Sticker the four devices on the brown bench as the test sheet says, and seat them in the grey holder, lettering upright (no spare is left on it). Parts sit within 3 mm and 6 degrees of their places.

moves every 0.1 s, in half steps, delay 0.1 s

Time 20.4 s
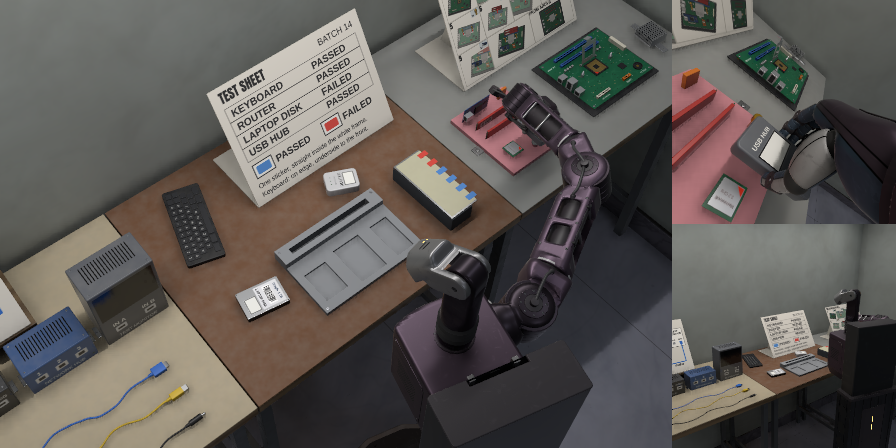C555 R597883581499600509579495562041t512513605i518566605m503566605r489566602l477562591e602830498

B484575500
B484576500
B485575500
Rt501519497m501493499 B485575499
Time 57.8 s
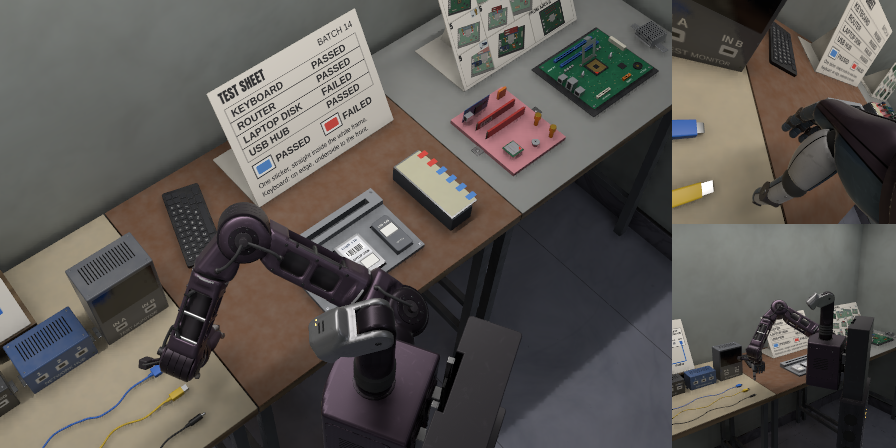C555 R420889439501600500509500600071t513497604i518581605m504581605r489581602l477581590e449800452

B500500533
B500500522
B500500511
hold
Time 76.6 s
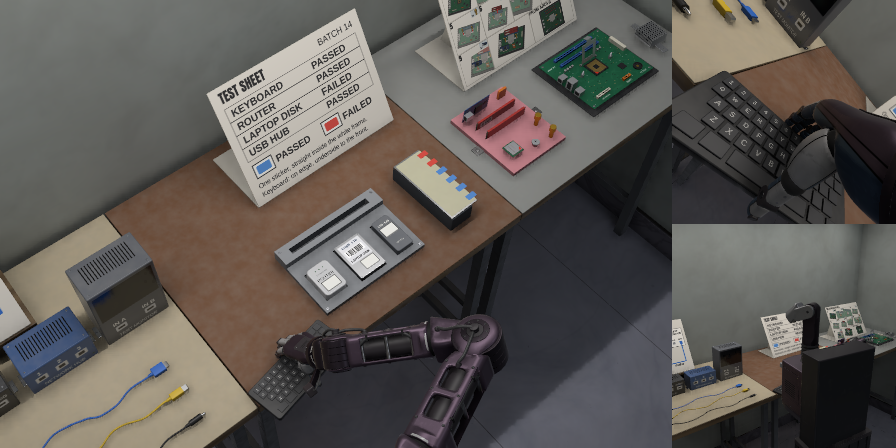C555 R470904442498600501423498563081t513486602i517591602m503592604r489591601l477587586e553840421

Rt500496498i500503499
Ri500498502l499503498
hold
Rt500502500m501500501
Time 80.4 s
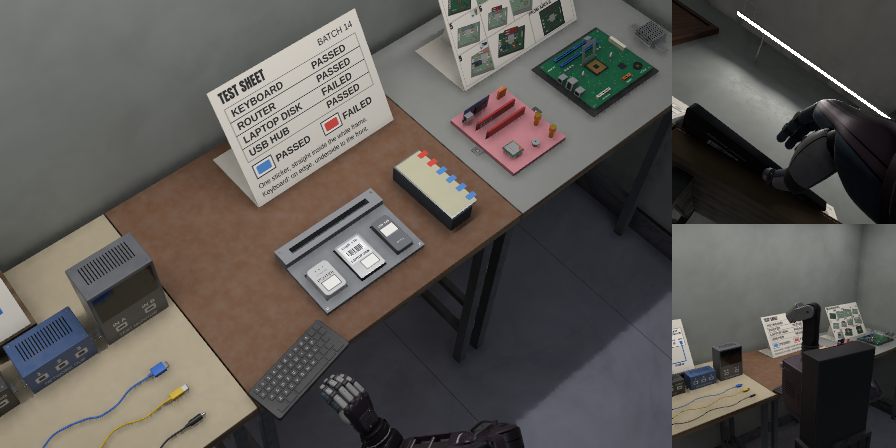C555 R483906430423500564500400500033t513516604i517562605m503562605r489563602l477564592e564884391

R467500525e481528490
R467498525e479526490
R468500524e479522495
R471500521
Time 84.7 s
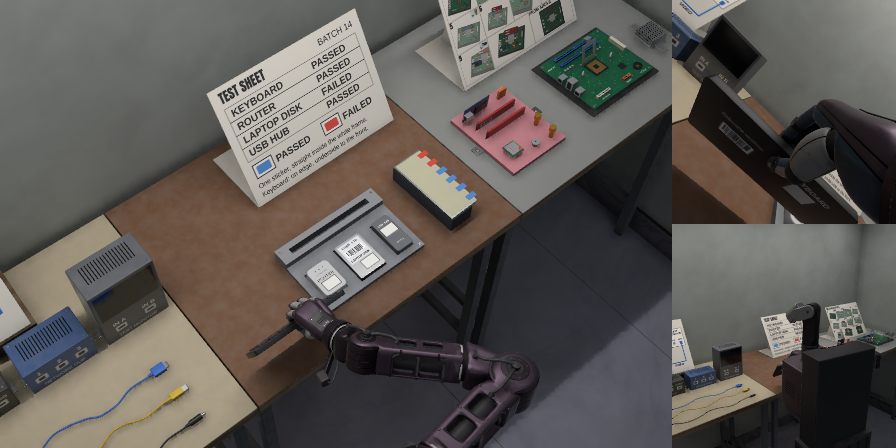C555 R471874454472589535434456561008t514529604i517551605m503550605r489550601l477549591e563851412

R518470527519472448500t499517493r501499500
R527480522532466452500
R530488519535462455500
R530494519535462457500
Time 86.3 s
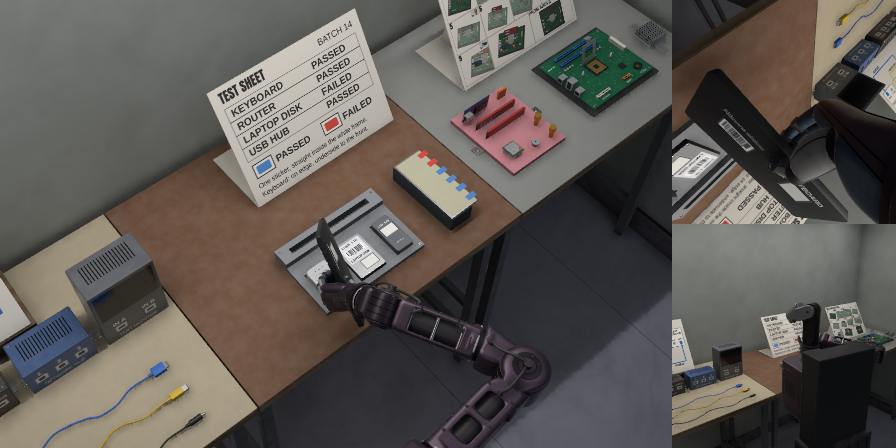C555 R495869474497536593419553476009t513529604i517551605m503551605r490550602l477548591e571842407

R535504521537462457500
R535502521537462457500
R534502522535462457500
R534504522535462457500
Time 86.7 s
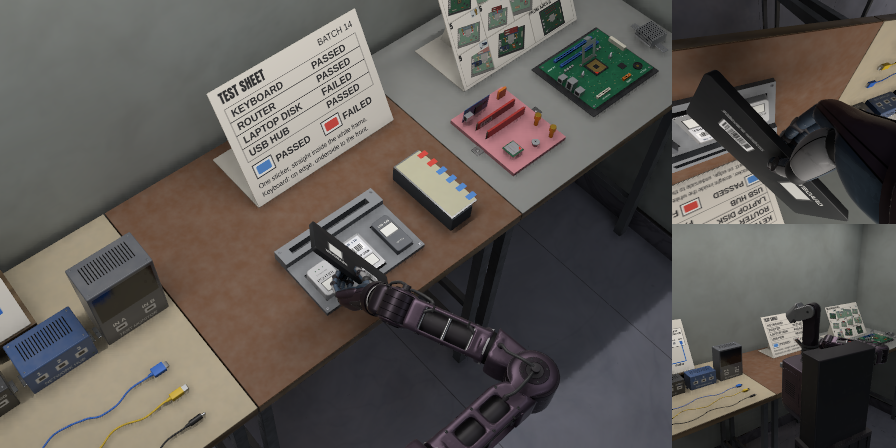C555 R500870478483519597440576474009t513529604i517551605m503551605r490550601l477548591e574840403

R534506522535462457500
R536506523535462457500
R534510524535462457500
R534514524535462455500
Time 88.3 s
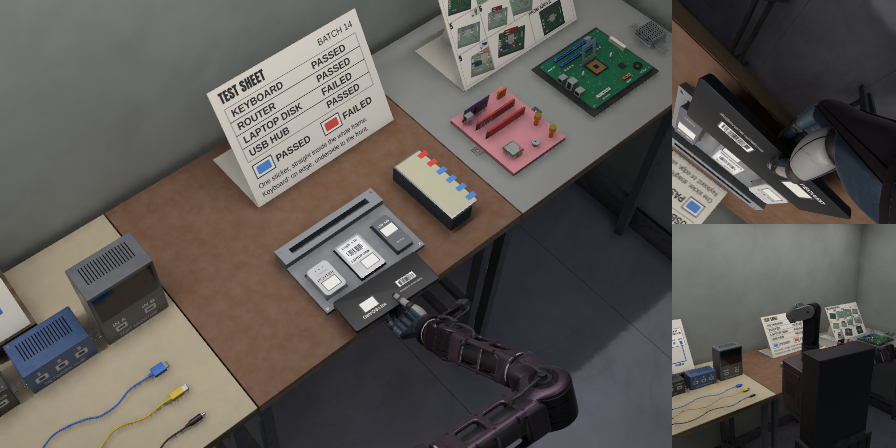C555 R522898478438500578506600504009t513529604i519550605m503551605r490550602l477549591e579839396

Ri499490496
hold
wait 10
Rt501518493
hold
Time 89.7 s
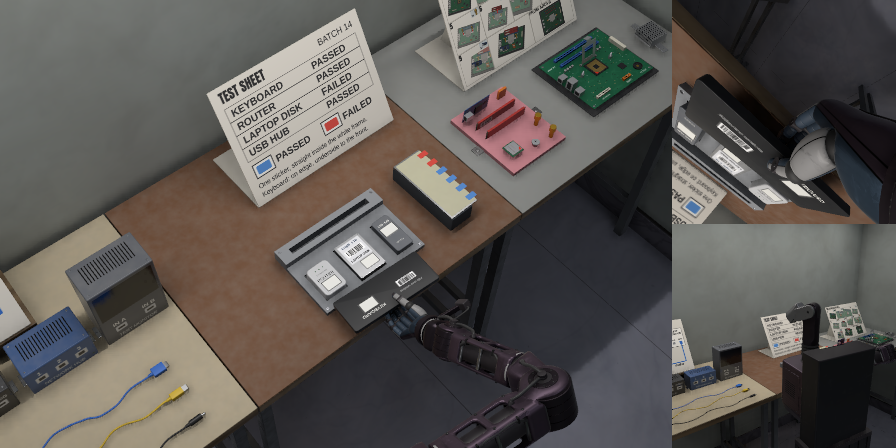C555 R522898478438500578506600504009t513529604i519550605m503551605r490550602l477549591e579839396

hold
hold
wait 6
R504508494504496505500e500498500
R508520493508492510500e500506500
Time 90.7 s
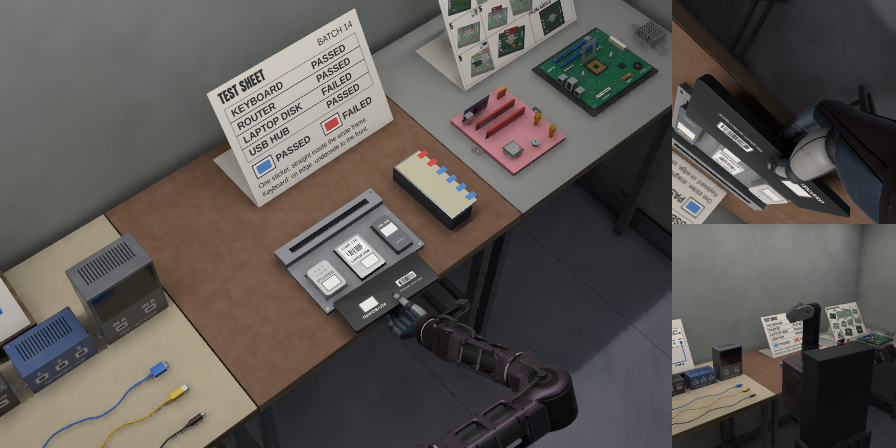C555 R522898478438499578505600505009t513529604i519550605m503551605r490550602l477549591e579839396

R511532490509488514500e499510503
R507534489507486514500e495514508
R502534487505486513500e493512511
R494536483e491516512
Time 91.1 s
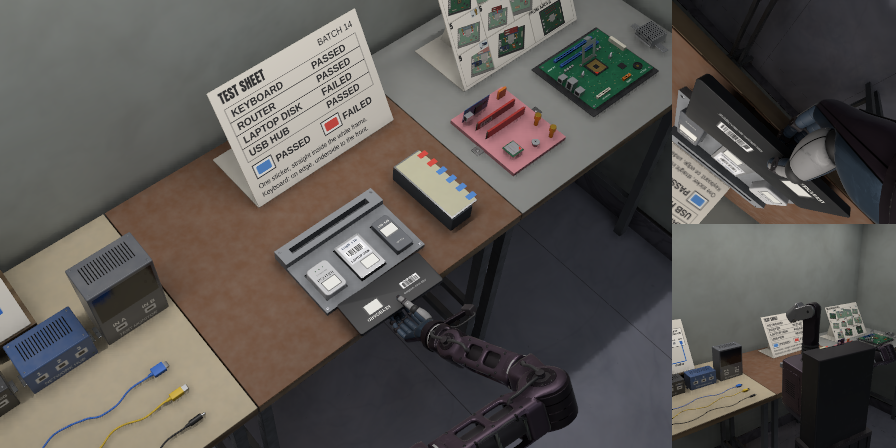C555 R524900478436492577501599511009t513529604i519550605m503551605r490550602l477549591e578839397

R489538481e493518509
R490530484e495514508
Re498508505
R497500497e498502501
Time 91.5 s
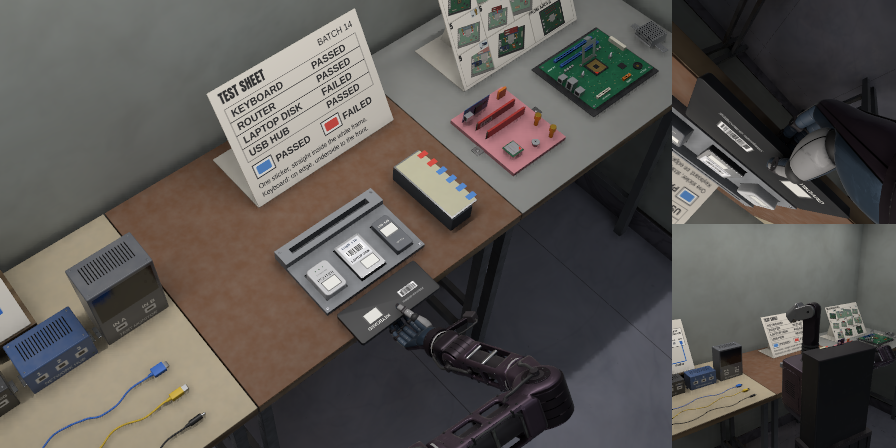C555 R523906476432490573496599510009t513529604i519550605m503550605r490550602l477549591e577842398

Re500502500
Re500500500
Re500500500
hold
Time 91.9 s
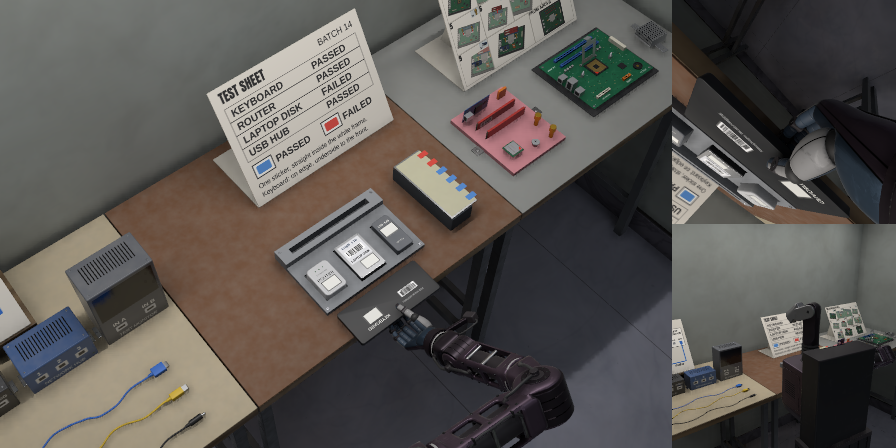C555 R523906476432490573496599510009t513529604i519550605m503550605r490550602l477549591e577842398

hold
R497500497500498500500t500510497i499495499m500498500
Rt499500500i500499500m500499500r500499500
Rt500498500i500502500m500502500r500502500l500502500
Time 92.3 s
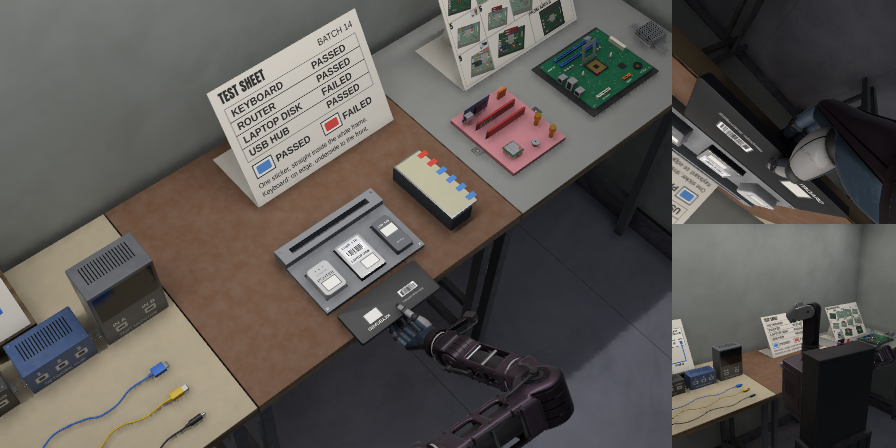C555 R523906476432490572496599510010t514528605i518551605m503551605r490550602l477548591e577842398

Rt500496500i501504500m500504500r500504500l500505500
R497500499t500490500i500511500m500508500r500511500l500512501
Rt499487499i500512500m500511500r500512500l499511501
Rt499491500i499508500l500510500
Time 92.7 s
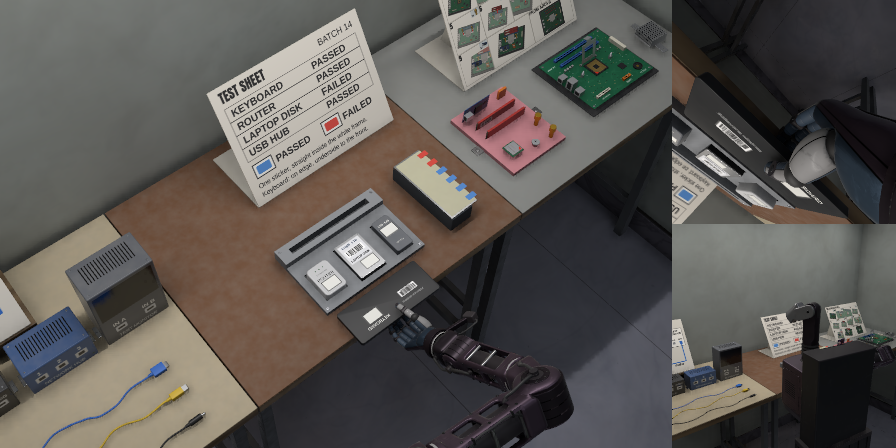C555 R523906476431490572496599510027t513519605i519560605m503558605r490559602l477558592e577842398

Rt499496500l500507500
hold
Rt500501500
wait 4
R505498490
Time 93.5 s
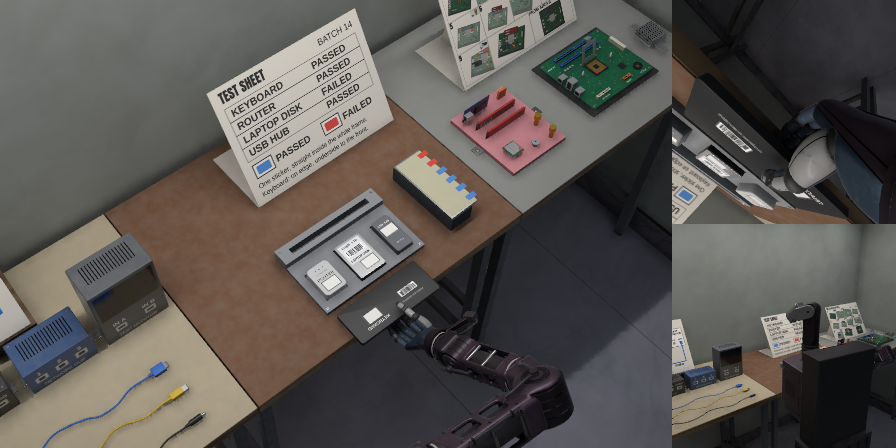C555 R523906476431490572496599510035t513515605i518563605m503563605r490563602l477565592e577842398

R518498472
R529482457
R533450452
R527422463
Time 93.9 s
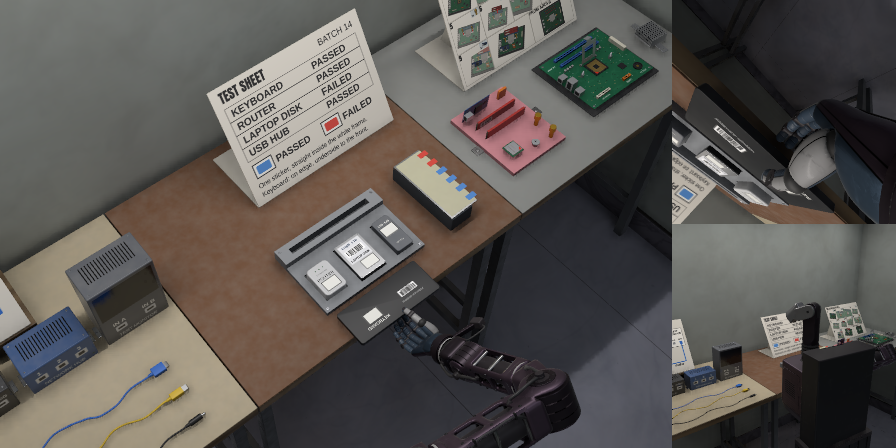C555 R528902470432490572496599510035t513515605i518563605m503563605r490563602l477565592e580837393

R514408476
R502424489
R497456497
hold
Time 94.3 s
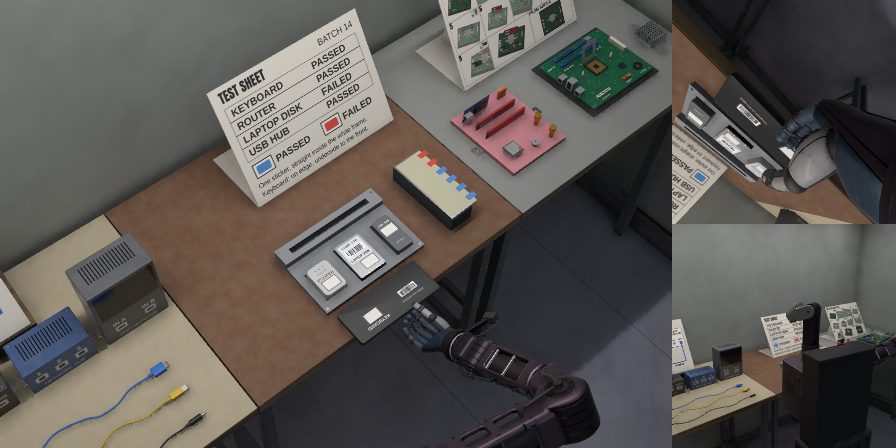C555 R530888467432490572496599510035t513515605i518563605m503563605r490563602l477565592e583826386

hold
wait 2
Rt500497501i499504501m500497499r500499500
Rt500490501i498513501m500484490r500489496l500496500
Rt500481500i496518500m501477476r501473480l503478492
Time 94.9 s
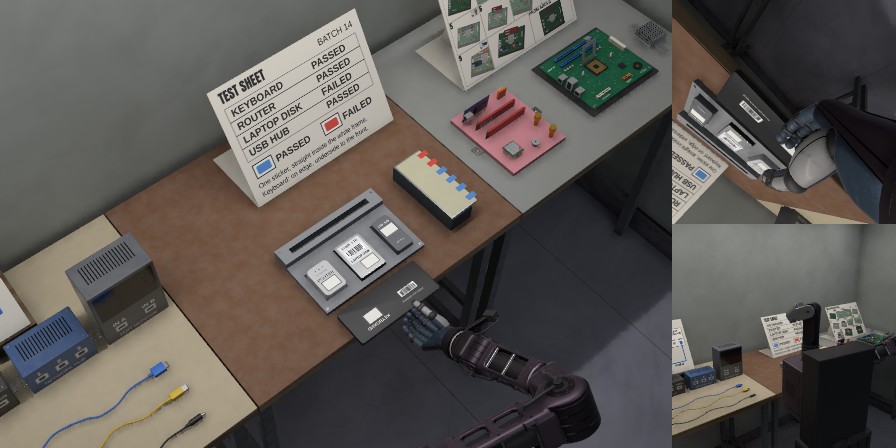C555 R530888467432490572496599510037t513514605i518565606m503561604r490563602l477565592e583826386

Rt500478498i496521498m502478463r502471463l505469476
Rt500483497i497515497r501483463l504474463
Rt500490498m501496482r501496474l502488468
Rt500496499i499502499m500499493r500500491l500498481
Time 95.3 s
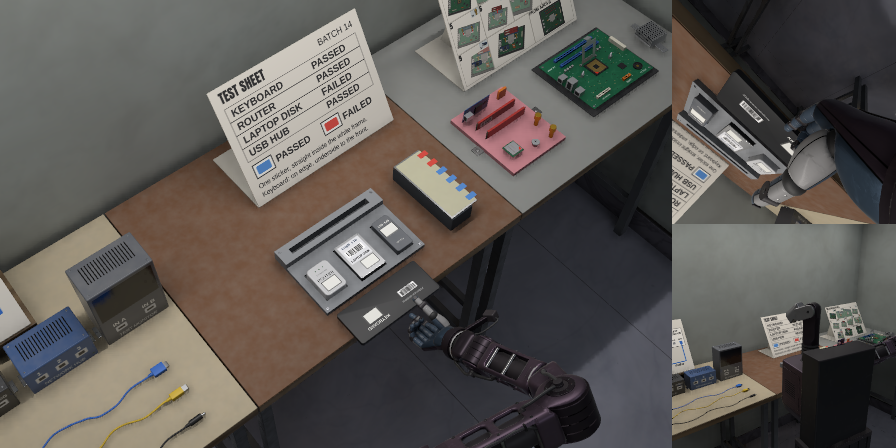C555 R530888467432490572496599510058t513491603i513587605m505536566r491534561l482532558e583826386

Rm500500496
Rr500500498l500500497
Rr500501497
R494496496501500497500t501507501i500495500
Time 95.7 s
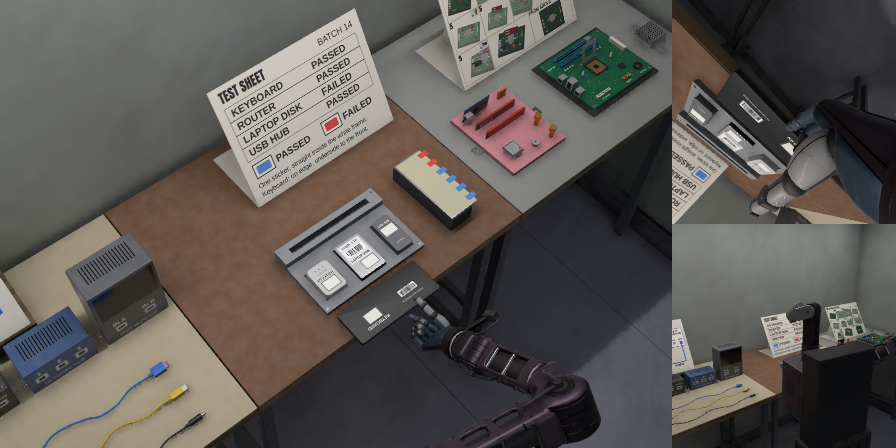C555 R530888467432490572496599510059t512489603i513586605m505536562r491534557l482532551e583826386

R483484489498500490500t501512498i500488492
R464470477498496482500t500515491i500489491r500500499
R437458461493488470500t499513487i500492488
R416454452488478462500t500511489i501493490
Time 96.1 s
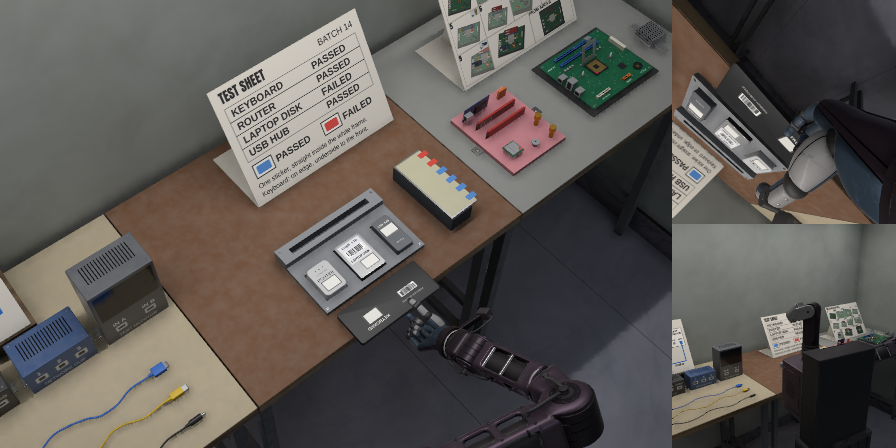C555 R525884463429498570506599508036t513505597i513573597m505536562r491534556l482532551e584826383

R402460446484464455500t501511494i501490495e487482522
R400470447479448459500t501511498i501490497e482498538
R403478450477436466500t501512499i501489499e485526546
R411480456478430474500t500502499i500498499l501500499
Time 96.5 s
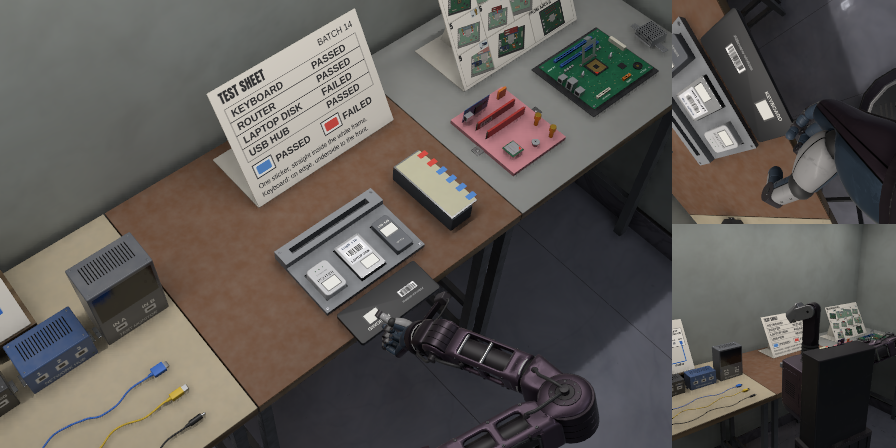C555 R507878453415527546531595502018t514518591i514561592m505536562r491534555l482532551e582826388

R420482461480426482500t500496500
R424484466483424487500t500503500i500496500
R429490468484422491500t500499500i501494499m500500499
R432496472487422494500t499497500i500499501m500500499
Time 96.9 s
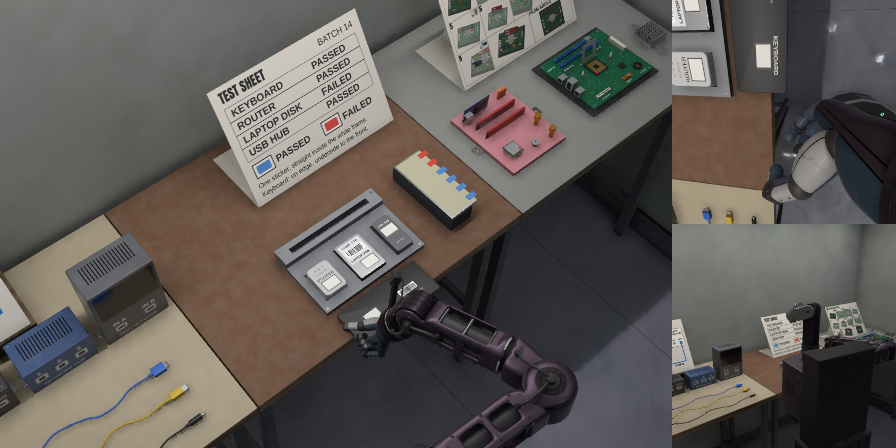C555 R492876445408539498538592508014t514520591i514557591m505536562r491534555l482532550e575838401

R440506475490428497500t500503499i500498500m500500501
R448512479492436501500t501504500m500500501e440536558
R460514483494450500500t501505500e456508542
R472510489498466501500t501503500i500499500e472488527
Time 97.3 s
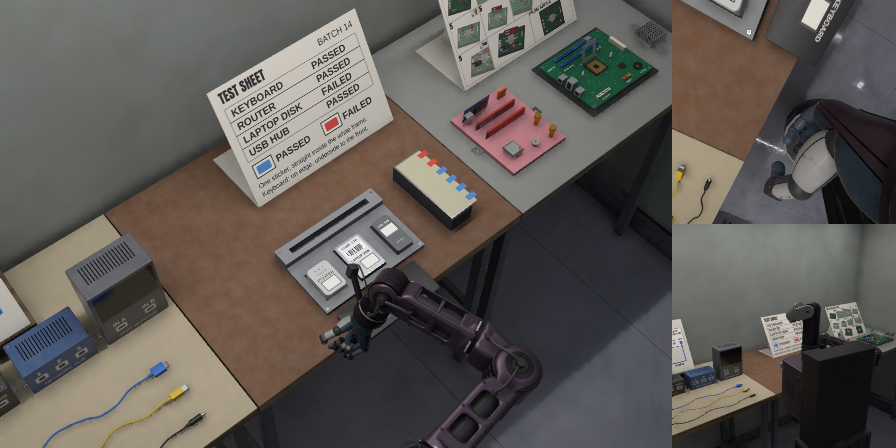C555 R483877440418538458533593518012t514521591i514555591m505536562r491534555l482532550e564847412

R486506492500482500500t500502499i501496499m500500499e486488514
R494502496500494500500t500499500i500499500m500501500e497496503
R499500498t500501499i500498499m500501500
Rt500501500i499502500m500500501
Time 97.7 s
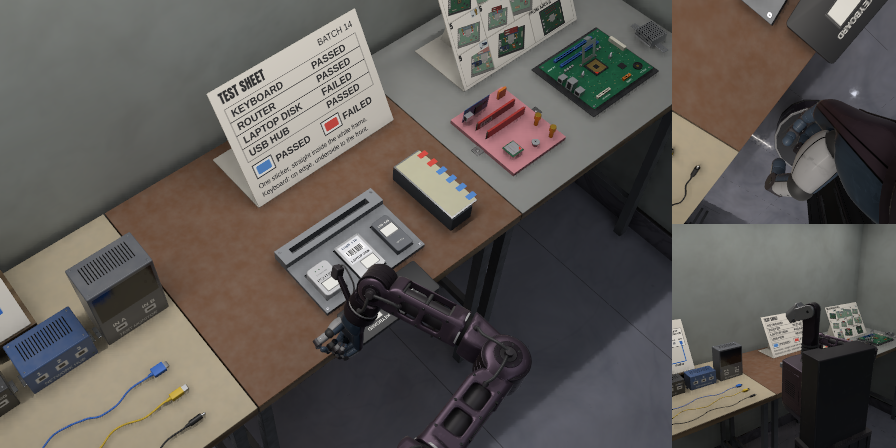C555 R481878439421538451532593520010t514522590i515554591m505537562r491534555l482532550e562846414

hold
Ri500501501 B500498500
B501494501
B503488502
B504482502
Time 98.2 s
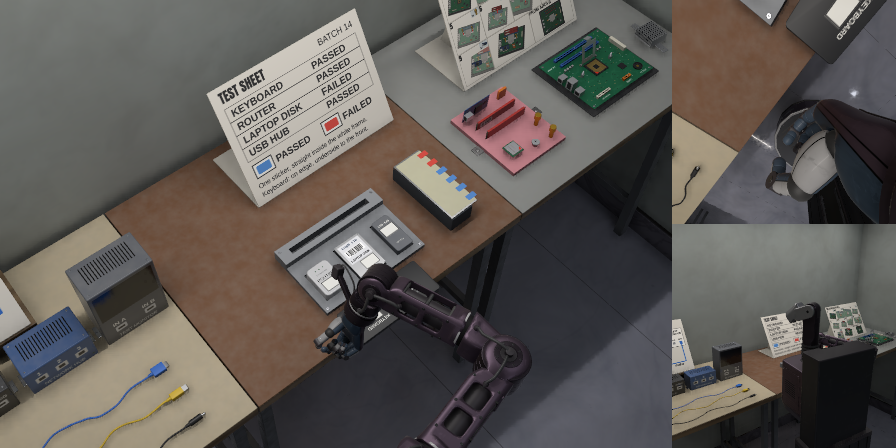C555 R482878439421538451532593520009t514524590i515555592m505537563r491534555l482532550e564846416

B505476503
B506470504
B507465505
B508460505
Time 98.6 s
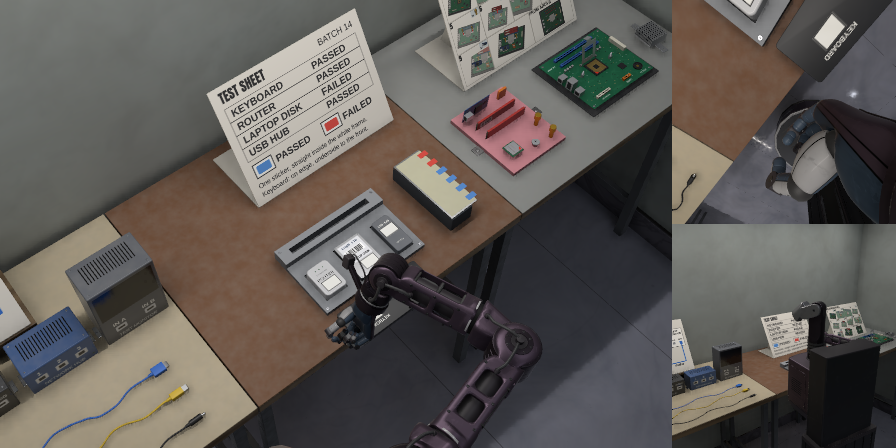C555 R489878447422538451532593521009t514524590i515555592m505537563r491534555l482532550e572846425

B509455506
B510450506
B511446507
B512443508
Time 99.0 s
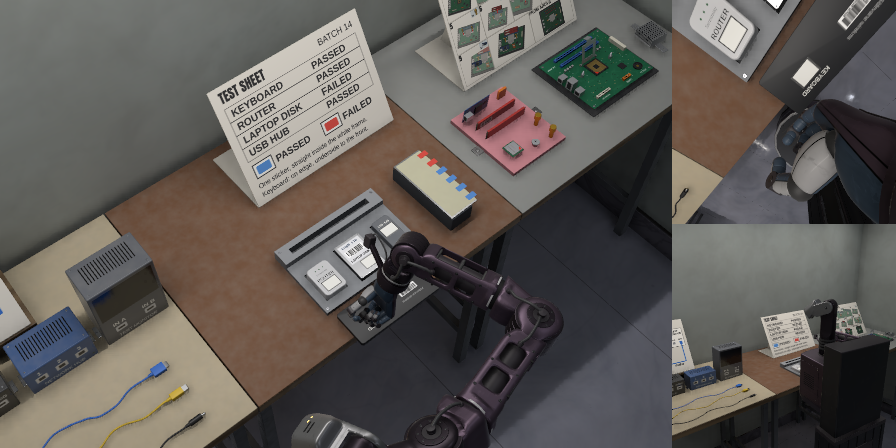C555 R501878460423538449531593521009t514524590i515555592m505536563r491534555l482532550e585846440

B513440508
B513438508
B513436508
B514433509
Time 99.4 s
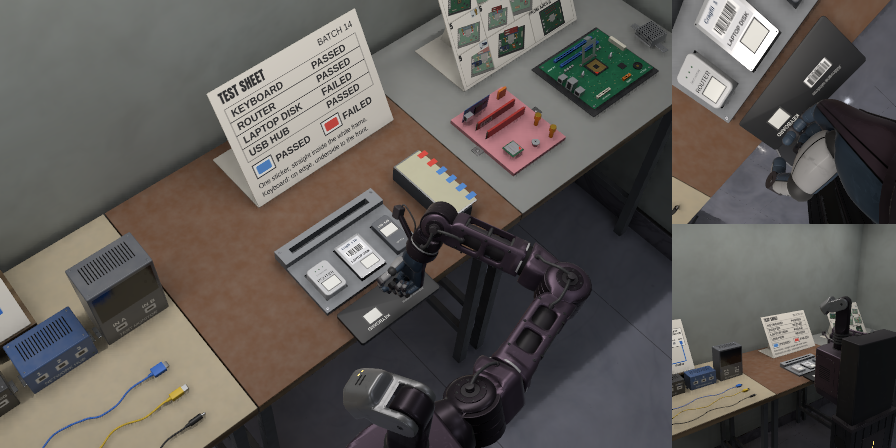C555 R516878477424538448531593522009t514524590i515555592m505536563r491534555l482532550e601846460

B514433509
B514433509
B514432509
B514433509
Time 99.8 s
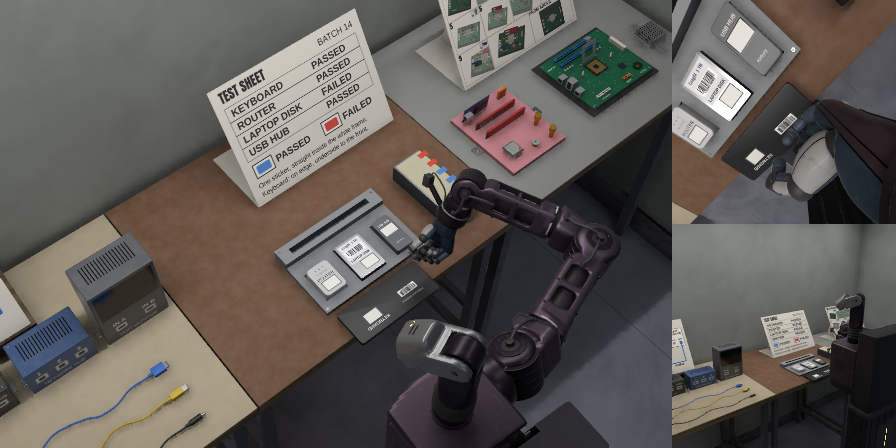C555 R533878497425538446530593523009t514524590i515555592m505536563r491534555l482532550e618846481

B514434509
B513436509
B513438508
B512441508
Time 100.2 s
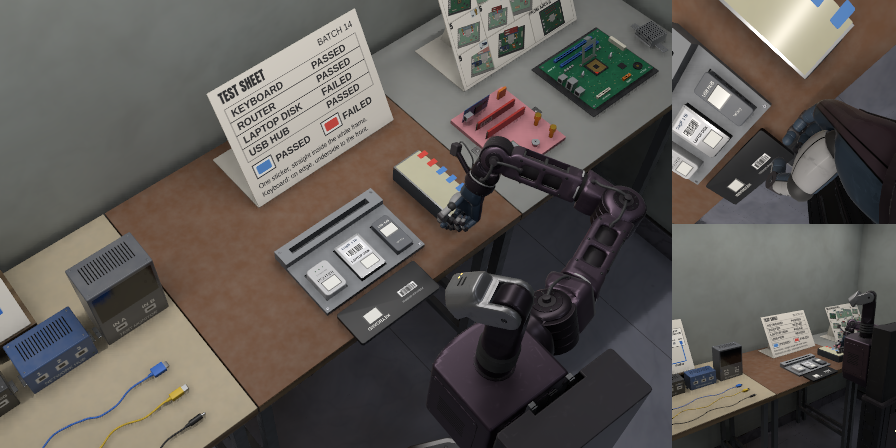C555 R549878517427538444530593523009t514524590i515555592m505536563r491534555l482532550e634846503

B511444507
B511447507
B510452506
B509457506
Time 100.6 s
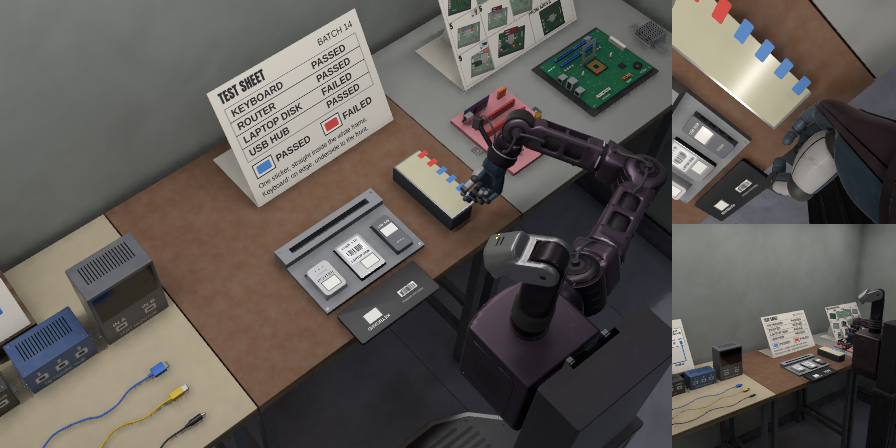C555 R562878533428538442529593524009t514524590i515555592m505536563r491534555l482532550e646846521

B508461506
B507466505
B506471504
B504477503
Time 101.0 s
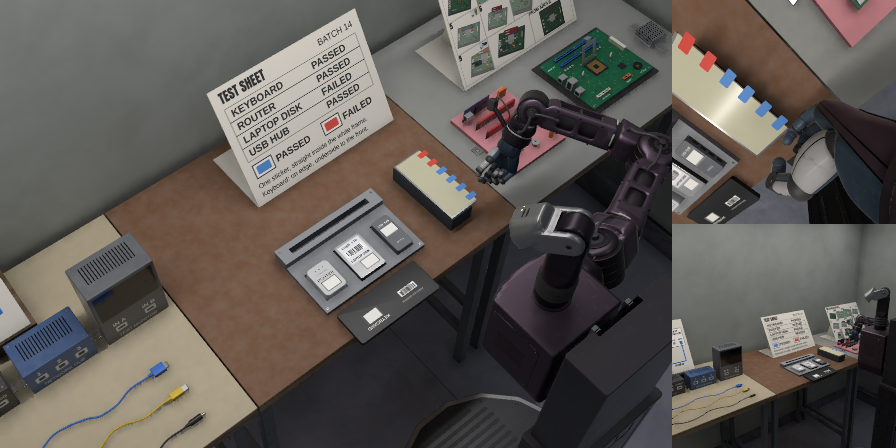C555 R570878545429538441529593524009t514524590i515555592m505536563r491534555l482532550e655846533

B503483502
B502490501
B501495500
hold
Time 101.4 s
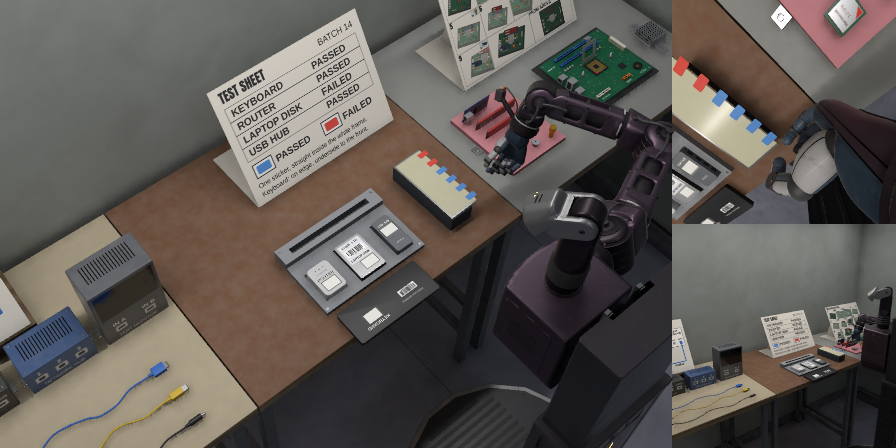C555 R574878550429538441529593524009t514524590i515555592m505536563r491534555l482532550e657846537

hold
hold
hold
R503518501
